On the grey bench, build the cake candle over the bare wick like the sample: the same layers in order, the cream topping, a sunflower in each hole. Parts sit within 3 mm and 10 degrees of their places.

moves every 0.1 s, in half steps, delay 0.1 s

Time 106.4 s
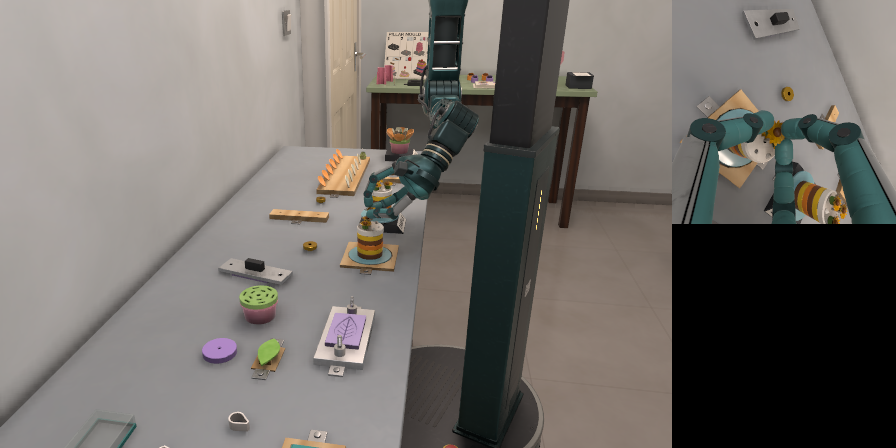C524 R515611518423561518491460591014t500480652i506503647m483510652e560569590

Rm509493496
Rm509493496
R502500501m509493495
R508502508502496500500m509493495
R514504515502494500500m509493495
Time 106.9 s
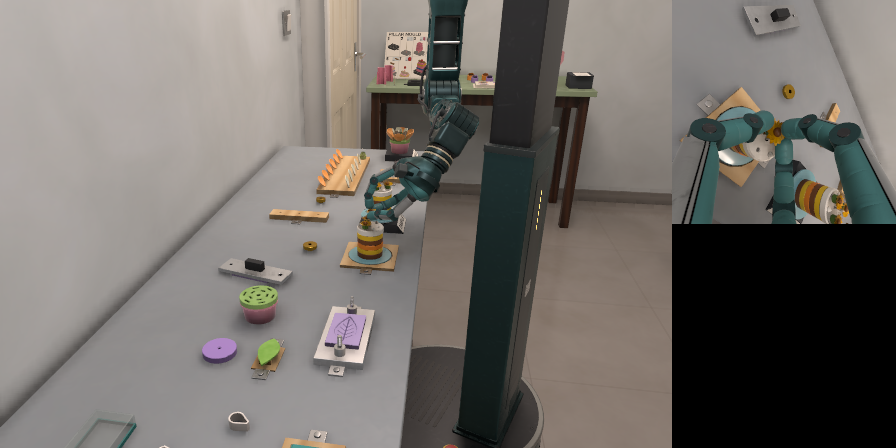C524 R515612519423561519491461591014t500480652i506503647m483510652e560569590

R517506520500494498500m509493495
R517506520500494498500m509493495
R511512512m508493495
R505520503m508493495
R500520500m508493495
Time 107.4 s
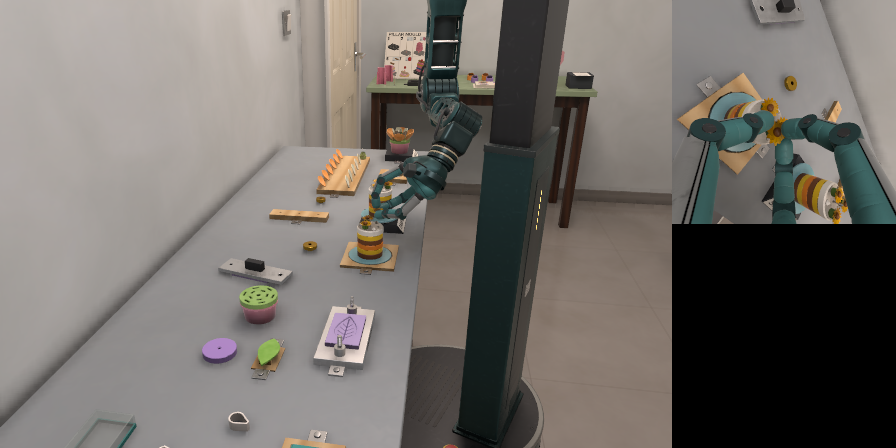C524 R519614523423562515486460591014t500480652i506503647m483510652e560568596

R500516498m508493496
R500514500m508493496
R500510500m508493496
R500508500m508493496
R500508500m508493496
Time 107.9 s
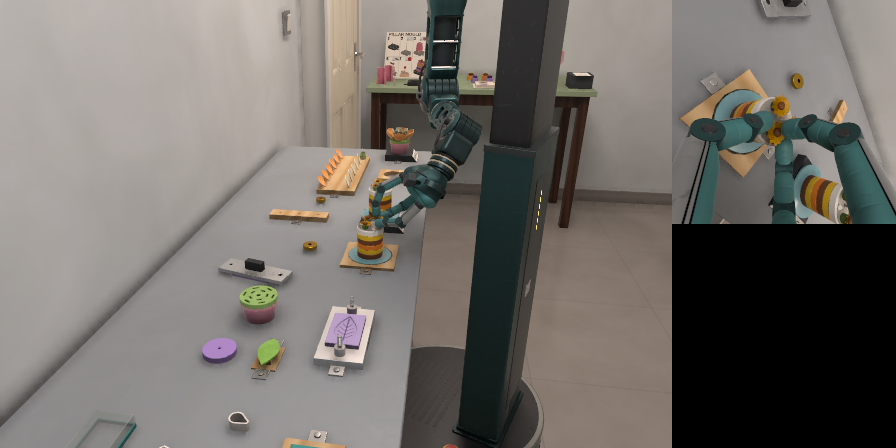C524 R519618523423562515486460591014t500480652i506503647m483510652e560568596

Rm508493496
Rm508493496
Rm508493495
Rm509493495
Rt500506498m506495497
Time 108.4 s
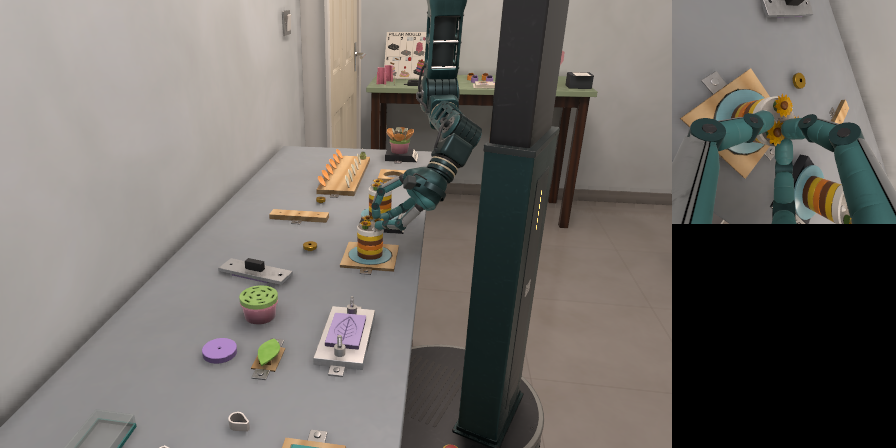C524 R519619523423562515486460591014t500480652i506503647m483510652e560568595

Rt500502499m502498499
R500498500t500499500m499500500
Rt500499500i501501500m499501500
Rt500498500i502501500m499501500
Rt500498500i503502501m498501500
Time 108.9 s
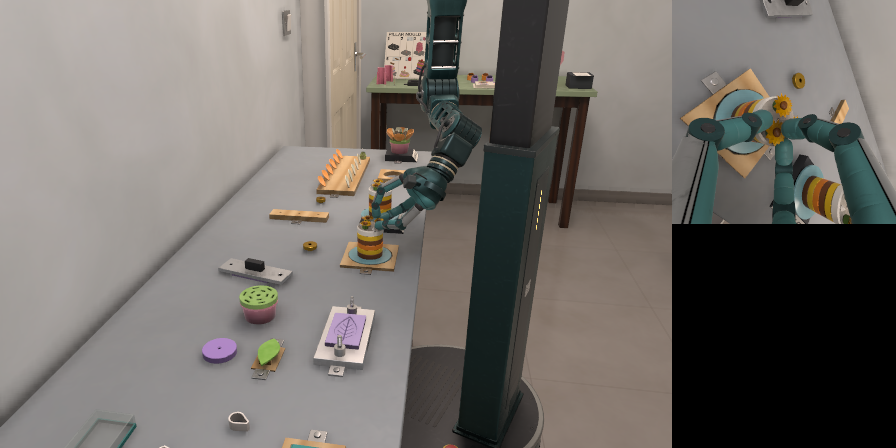C524 R519619523423562515486460591017t500478652i506503647m482511652e560568596

Rt500496500i504502501m497502500
Rt500498500i504502501
Ri509505503
R500498500t500499500i511506503
R500486500t500493500i515509503m494503500
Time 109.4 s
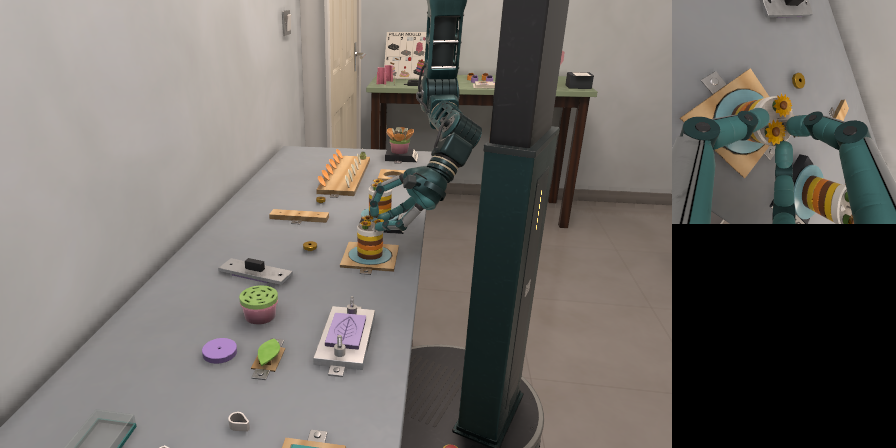C524 R519619523423562515486460591026t500475652i512507649m478512652e560568596

R500472498t500488500i516509502m489506500
R496448493t500484500i517510501m485508500
R492426485499500502500t500483500i517510501m484509500
R488422476
R485432473500500502500
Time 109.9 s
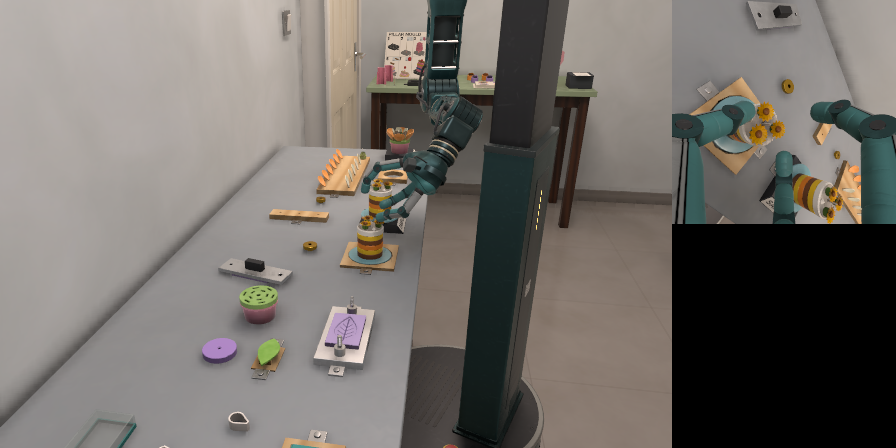C524 R518608521422561515486461591066t500458652i535520652m464521652e560569595

R486452477
R492472485500500502500
R497486495
R500494498
hold
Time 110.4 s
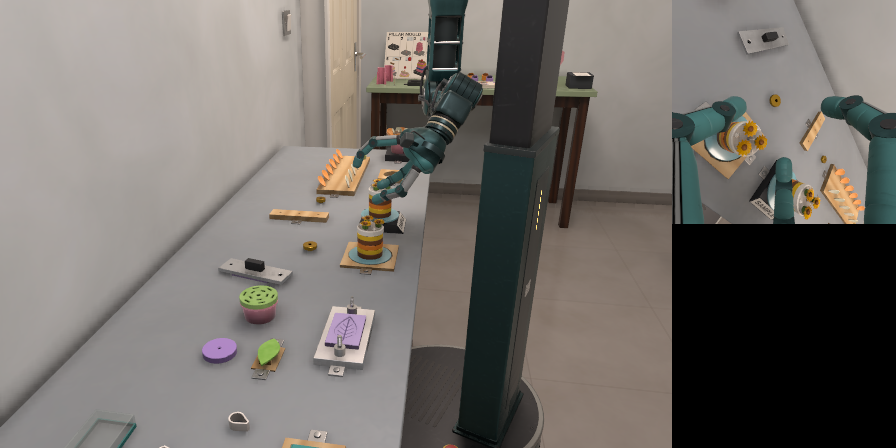C524 R515596516422560515486460591080t500452652i541524652m458524652e560569588

hold
hold
hold
hold
hold
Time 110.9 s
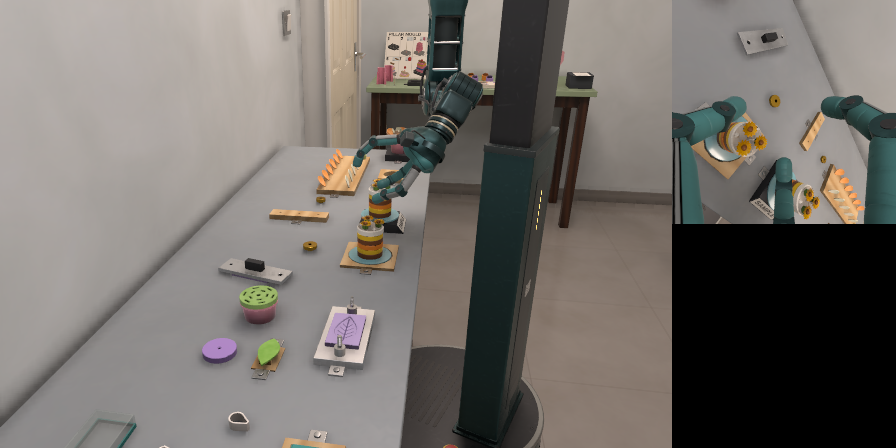C524 R516596516422560515486460591080t500452652i541524652m458524652e560569588

hold
hold
hold
hold
hold
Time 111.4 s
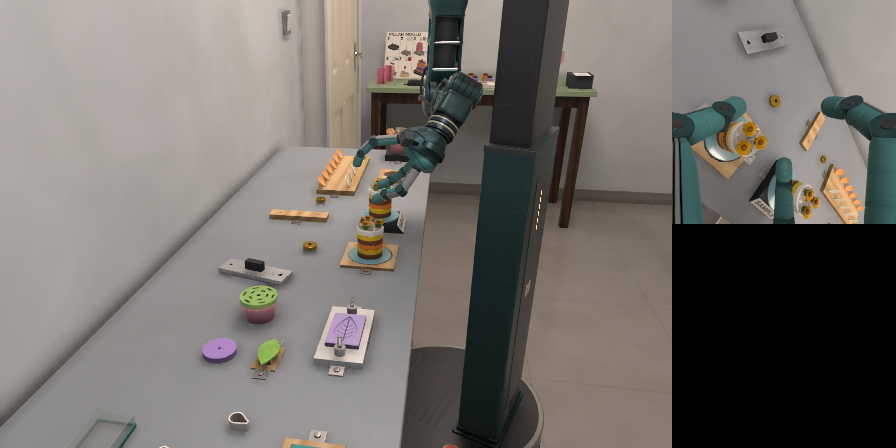C524 R516596516422560515486460591080t500452652i541524652m458524652e560569588

done
